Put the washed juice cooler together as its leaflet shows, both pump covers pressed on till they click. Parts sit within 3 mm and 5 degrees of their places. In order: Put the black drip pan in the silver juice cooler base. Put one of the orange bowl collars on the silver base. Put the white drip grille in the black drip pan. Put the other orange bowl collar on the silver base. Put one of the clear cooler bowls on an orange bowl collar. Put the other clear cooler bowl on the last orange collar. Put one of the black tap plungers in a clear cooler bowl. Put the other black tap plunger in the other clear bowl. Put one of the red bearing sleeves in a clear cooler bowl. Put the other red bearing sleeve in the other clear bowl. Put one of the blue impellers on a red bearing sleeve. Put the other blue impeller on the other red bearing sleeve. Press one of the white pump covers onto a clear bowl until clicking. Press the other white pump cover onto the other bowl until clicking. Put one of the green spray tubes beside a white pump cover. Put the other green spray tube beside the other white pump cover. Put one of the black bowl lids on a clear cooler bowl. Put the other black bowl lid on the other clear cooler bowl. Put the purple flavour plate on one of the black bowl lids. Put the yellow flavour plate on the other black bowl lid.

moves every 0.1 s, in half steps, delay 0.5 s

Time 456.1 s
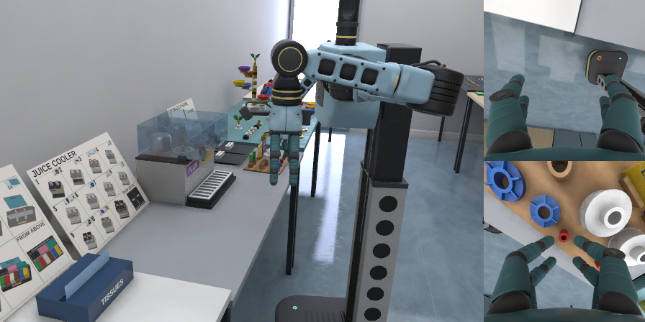C519 R557658725500600500460500592027t519478631i519521631m481521631r481479631e595539708 L523574454500600500509500600112t519566631i519434631m481434631r481566631e598535460

Rt500506500i500495500m500495500r500505500
Rt500503499i500497499m500497499r500503499
Rt500507497i500490496m500490496r500510496
Rt500503499i500496499m500496499r500503499
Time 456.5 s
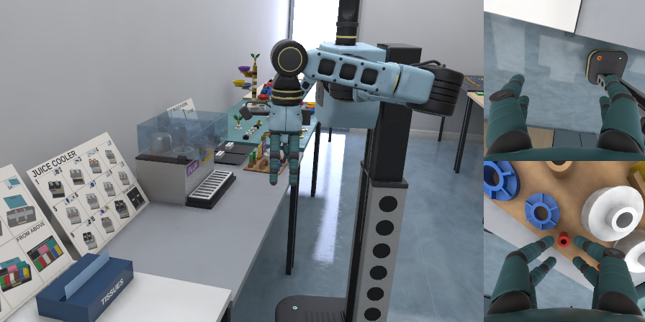C519 R557661725500600501460500592027t519478631i519521631m481521631r481479631e593540708 L523574454500600500509500600112t519566631i519434631m481434631r481566631e598535460

Rt500506499i500492498m500493498r500507498
Rt500510497i500486495m500490496r500510496
Rt500511496i500483493m500488495r500512495
Rt500507497i500488495m500495498r500505498
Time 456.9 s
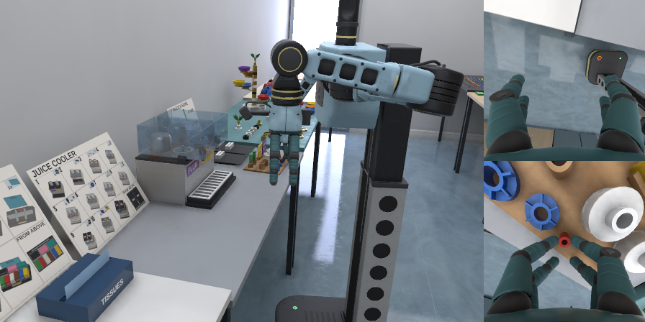C519 R557661725500600501460500592016t519485631i519516631m481516631r481484631e593541708 L523574454500600500509500600112t519566631i519434631m481434631r481566631e598535460

Rt500505498i500491497m500500501r500501500
Rt500503499i500494498m500502501r500498501
Rt500502499i500496498m500504501r500496501
Rt500501499i500497499m500504501r500496501
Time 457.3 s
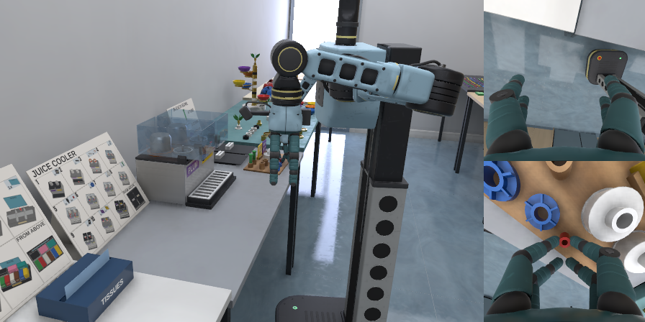C519 R557661725500600501460500592012t519487631i519515631m481507628r481492628e593541708 L523574454500600500509500600112t519566631i519434631m481434631r481566631e598535460

R501498498t500501500i500498500m500505502r500495502
R500484500t500502499i500497499m500502501r500498501
R497464497t500505498i500493497m500497499r500503499
R483436483500504500500r500503499
R468414465500508500500t500504499i500493498r500503499e558474485
R444402445500512500500t500504499
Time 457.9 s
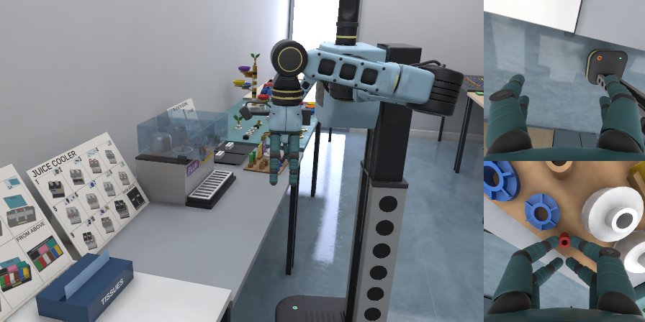C519 R557661725500600501460500592013t519486631i519515631m481510629r481490629e593541708 L523574454500600500509500600112t519566631i519434631m481434631r481566631e598535460

R427398429500514500500i500493498
R418400420500516500500
R414400418498516499500t500503499i500495498m500501500r500499500
R413402416498518499500i500496499m500502501r500498501
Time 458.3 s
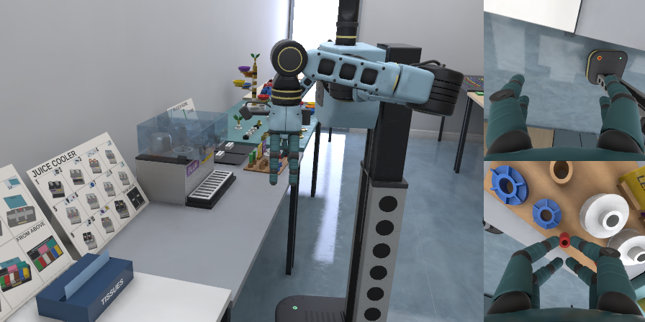C519 R555654723500600501461499592012t519487630i519515630m481509629r481491629e597538707 L523574454500600500509500600112t519566631i519434631m481434631r481566631e597535460

R412402415498518499500t500502500m500503501r500497501
R412400415500518500500i500496499
R413400416500516500500i500496499
R414400414497516501500t500502499i500497499m500502501r500498501
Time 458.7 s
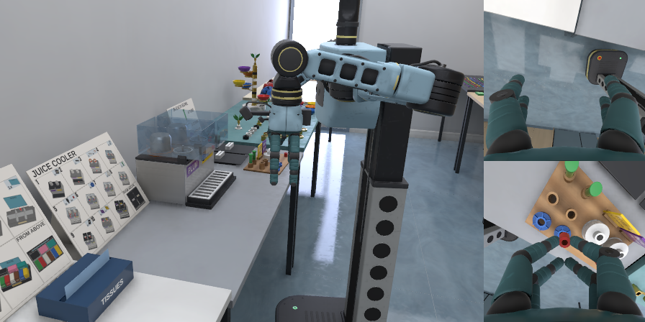C519 R543636712500600501469499595012t519487631i519515631m481508629r481492629e603535705 L523574454500600500509500600112t519566631i519434631m481434631r481566631e598534460

R414402414497516501500i500498499m500502501
R413402413498518499500t500501500m500502501r500498501
R412400415500518500500
R413400413500518500500
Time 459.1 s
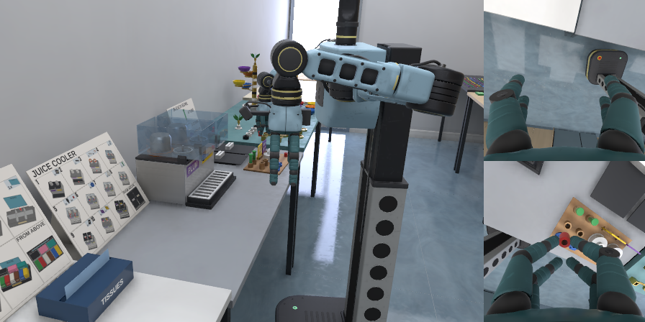C519 R527619697500600501480499598013t519486631i519515631m481510629r481489630e599536707 L523574454500600500509500600112t519566631i519434631m481434631r481566631e598535460

R411406412498518499500i500499500m500501500r500499500e374500486 Le502500501
R405428405498518499500e362496474
R398452397500520500500m500501500e357496458
R393476393500520500500m500501500r500499500e355498441
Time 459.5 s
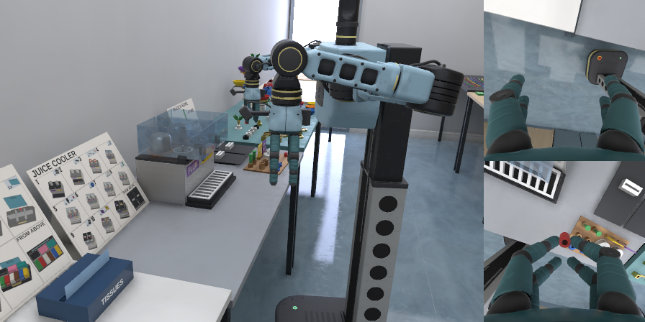C519 R512601683500600501490499599014t519486631i519515631m481512630r481487630e586538709 L523574454500600500509500600112t519566631i519434631m481434631r481566631e598535460

R390490389499522502500e364498428
R390498389499522502500e372498419
R390506389500522504500e382500403
R391518392500522504500e394504396
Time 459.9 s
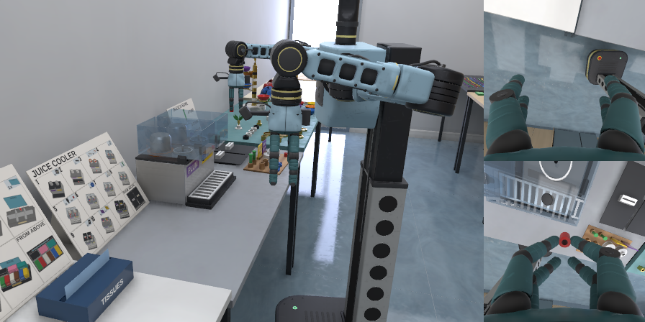C519 R496587667501600500501499600014t519486632i519516631m481513631r481487631e564539707 L523574454500600500509500600112t519566631i519434631m481434631r481566631e598535460

R396536396500520504500e406510388
R408566409498518504500e423522391
R424592425498514504500
R450602450500510504500
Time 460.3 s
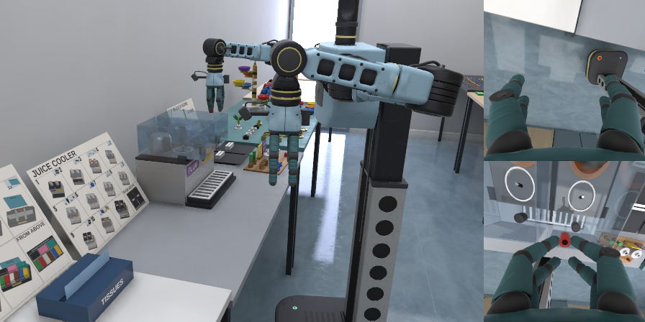C519 R477585649502600501514499599014t519486632i519516631m481514631r481486631e540539695 L523574454500600500509500600112t519566631i519434631m481434631r481566631e598535460

R474594475500506504500
R491570491
R500548500
R502526501
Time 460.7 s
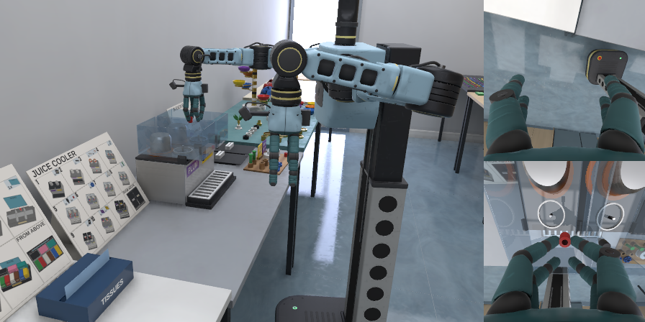C519 R459592631502600501525499597014t519486632i519516631m481514631r481486631e522540676 L523574453500600500509500600112t519566631i519434631m481434631r481566631e598535460

hold
R502502501
hold
hold
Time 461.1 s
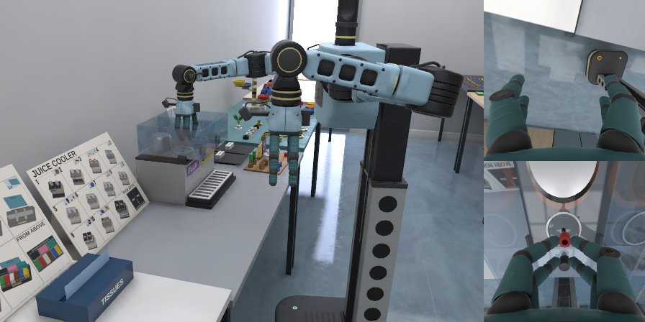C519 R453606626501600501529499596014t519486632i519516631m481514631r481486631e518547667 L523574454500600500509500600112t519566631i519434631m481434631r481566631e598535460

hold
hold
R503498503
hold
hold
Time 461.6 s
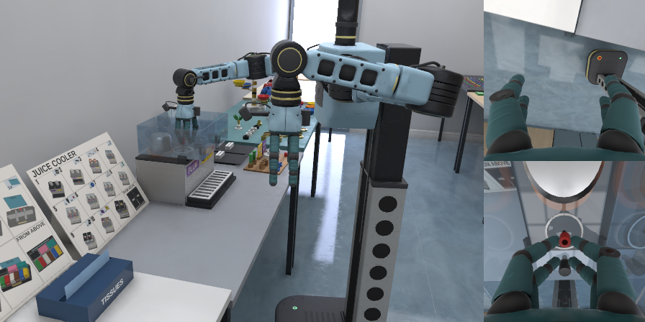C519 R453610626500600501529499596014t519486632i519516631m481514631r481486631e518548667 L523574454500600500509500600112t519566631i519434631m481434631r481566631e598535460

hold
R504502502
R504506502498500499500
R504510500496500498500
R504512500
R502514501
R502514501
R502514501
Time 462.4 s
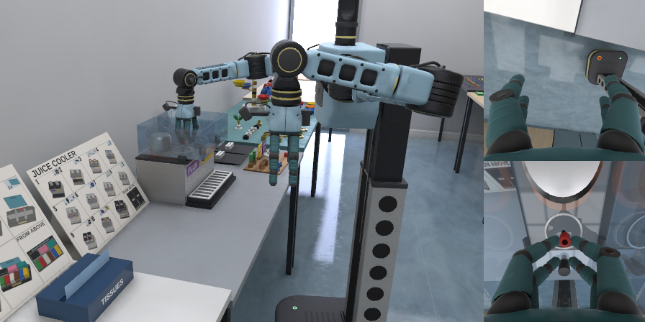C519 R453610626500600500529500596014t519486632i519516631m481514631r481486631e518548667 L523574454500600500509500600112t519566631i519434631m481434631r481566631e598535460

R504514502
R504514502
R503512503
R504512502
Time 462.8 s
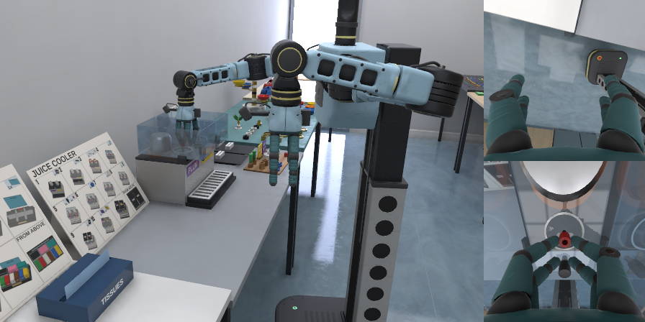C519 R454612626501600499529501596014t519486632i519516631m481514631r481486631e518549667 L523574454500600500509500600112t519566631i519434631m481434631r481566631e598535460

R504514502
R504512502
Ri500499500
hold
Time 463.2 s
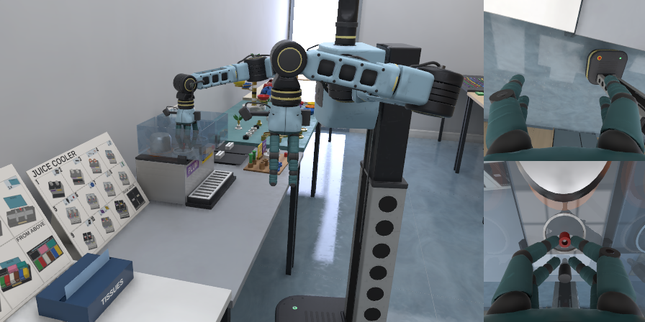C519 R454614626501600499529501596014t519486632i519516631m481514631r481486631e518550667 L523574454500600500509500600112t519566631i519434631m481434631r481566631e598535460

hold
R501500503t500501500
Rt500501500i500500499
Rt500498500i500502500m500502500r500498500
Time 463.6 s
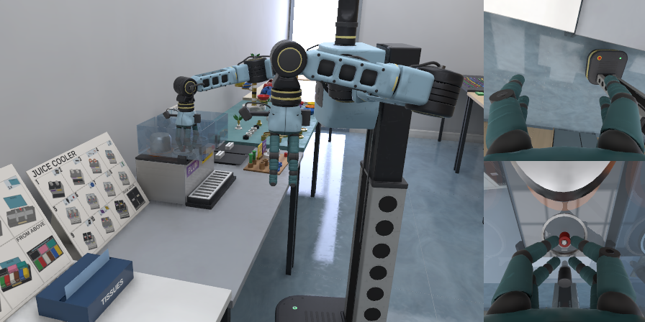C519 R454617626501600499529501596014t519486632i519516631m481514631r481486631e518551666 L523574454500600500509500600112t519566631i519434631m481434631r481566631e598535460

Rt500496500i500504500m500505500r500495500
Rt500495500i500505500
Rt500495500i500503500
Rm500502500
Rt500499499
Rr500499500
Rm500501500
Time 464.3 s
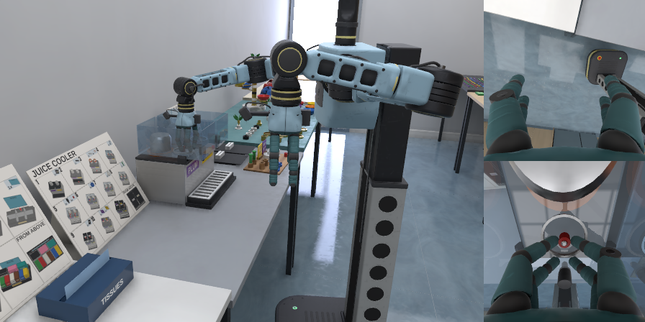C519 R454617626501600499529501596018t519484632i519517631m481516631r481484631e518552666 L523574454500600500509500600112t519566631i519434631m481434631r481566631e598535460

hold
hold
R504480502
R504456502t500499500i500501500m500502500r500498500
R503418503
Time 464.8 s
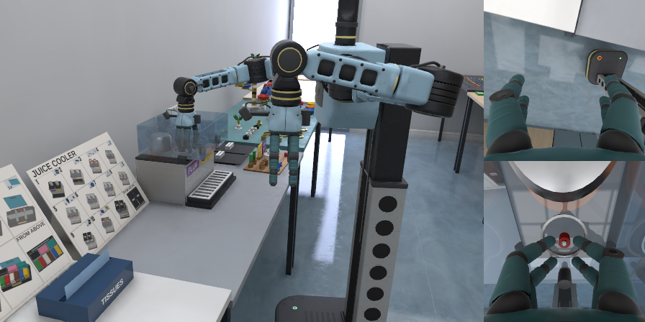C519 R454617626501600499529501596025t519480631i519520631m481520631r481480631e518552666 L523574454500600500509500600112t519566631i519434631m481434631r481566631e598535460

R507390508i500501500
R523370526
R546370548
R574400578
R594440601
R607474616
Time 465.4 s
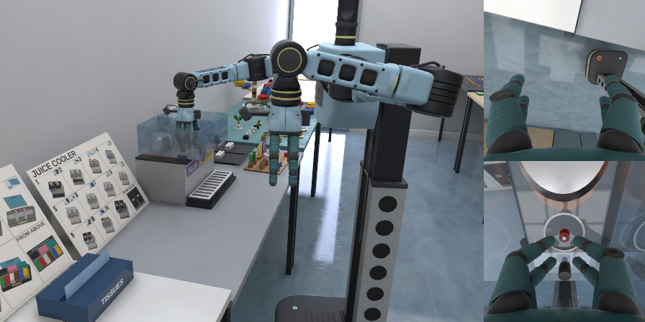C519 R454611626501600499529501596026t519479631i519521631m481521631r481479631e518549667 L523574454500600500509500600112t519566631i519434631m481434631r481566631e598535460

R613490623
R613498623
R614500621
R614504619
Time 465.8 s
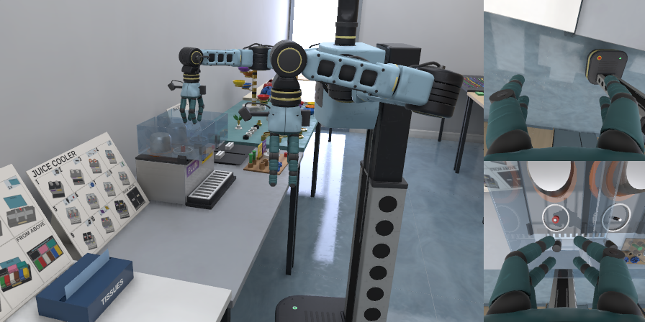C519 R460590633500600499529501596027t519479631i519521631m481522631r481478631e523540678 L523574453500600500509500600112t519566631i519434631m481434631r481566631e598535460

R614512619
R611530618
R608550614
R604570608501498498500
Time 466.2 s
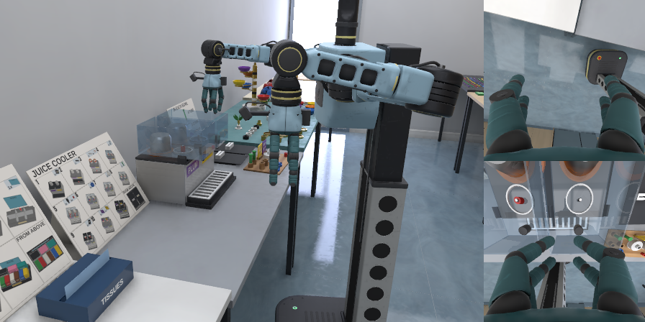C519 R478586653499600499529501596027t519479631i519521631m481522631r481478631e542540697 L523574454500600500509500600112t519566631i519434631m481434631r481566631e598535460

R600582604
R597586600503500499500
R595586599e598490488
R595586599
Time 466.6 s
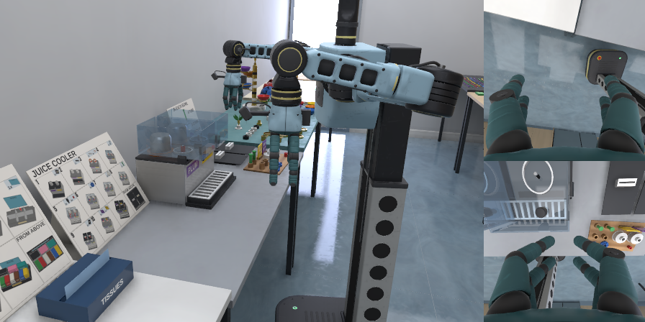C519 R497588673499600499529501596027t519479631i519521631m481522631r481478631e566540708 L523574454500600500509500600112t519566631i519434631m481434631r481566631e598535460

R595588599
R595588599
R595588599
R595586599
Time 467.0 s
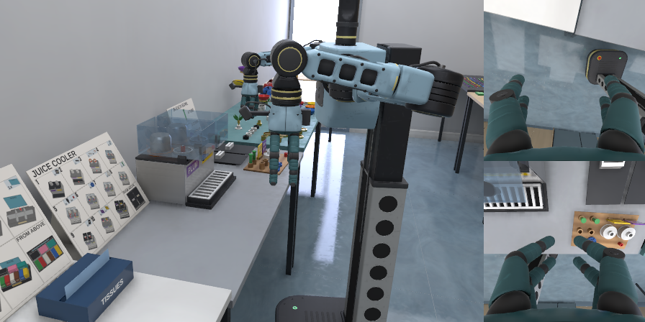C519 R515602692500600499528501596027t519479631i519521631m481522631r481478631e589538709 L523574454500600500509500600112t519566631i519434631m481434631r481566631e597535460

R595588599
R594586601e508504497
R592586600e497516501 Le500494500
R589582594
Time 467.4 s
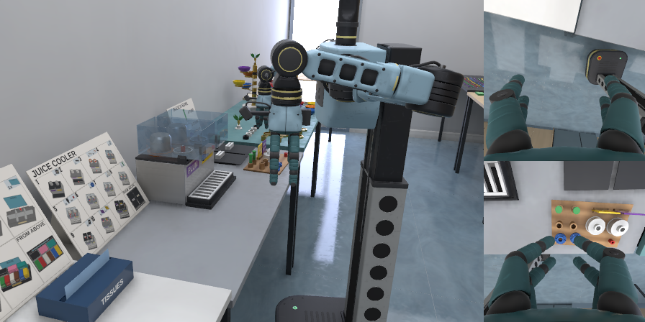C519 R531617709500600499528501596027t519479631i519521631m481522631r481478631e602536706 L523574454500600500509500600112t519566631i519434631m481434631r481566631e597535460

R581576586
R565560570
R545542550
R522522528
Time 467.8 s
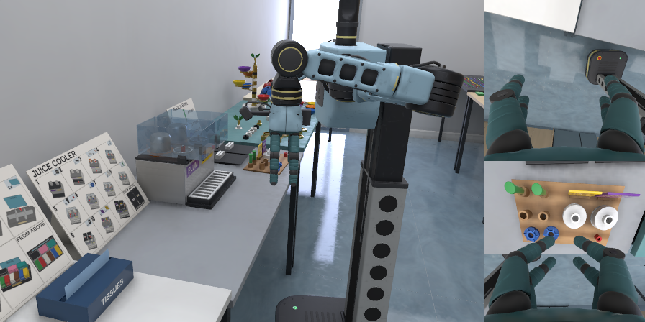C519 R547633727500600499529501596027t519479631i519521631m481522631r481478631e606535704 L523574454500600500509500600112t519566631i519434631m481434631r481566631e597535460

hold
R501502503
hold
hold
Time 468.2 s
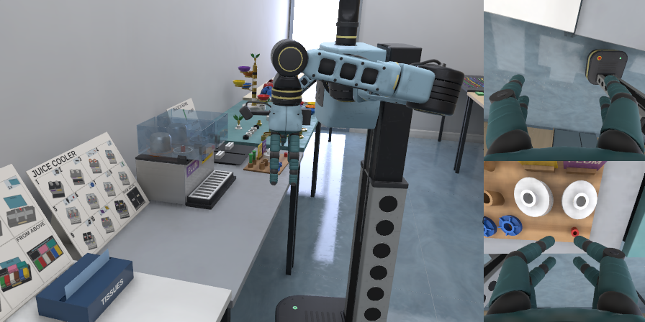C519 R562647742500600499529501596027t519479631i519521631m481522631r481478631e602538706 L523574454500600500509500600112t519566631i519434631m481434631r481566631e598534460

hold
hold
R499500497
R497500497
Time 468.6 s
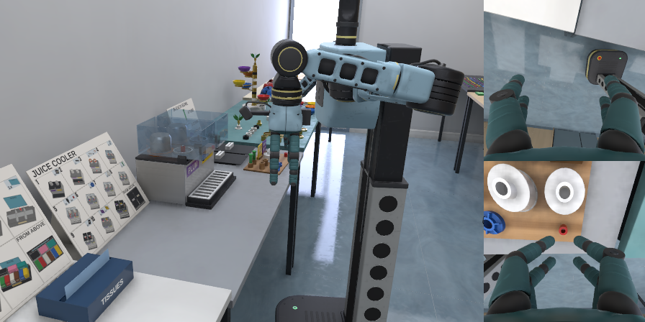C519 R565650746500600500529500596027t519479631i519521631m481522631r481478631e600540706 L523574454500600500509500600112t519566631i519434631m481434631r481566631e598534460

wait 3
R498510499
R499522497502500501500
R499538497
R500548500e450514512
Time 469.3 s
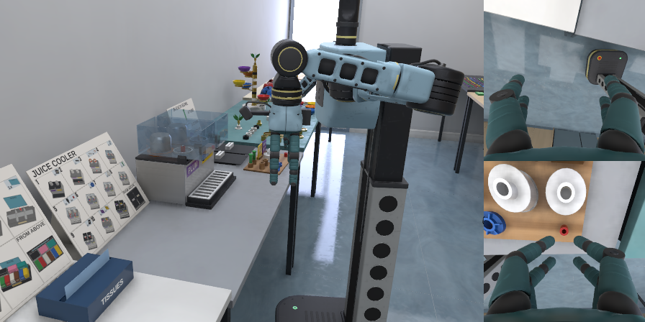C519 R565650745500600500529500596027t519479631i519521631m481522631r481478631e600540706 L523574454500600500509500600112t519566631i519434631m481434631r481566631e598534460

R502546501
R502540501
hold
R500510500
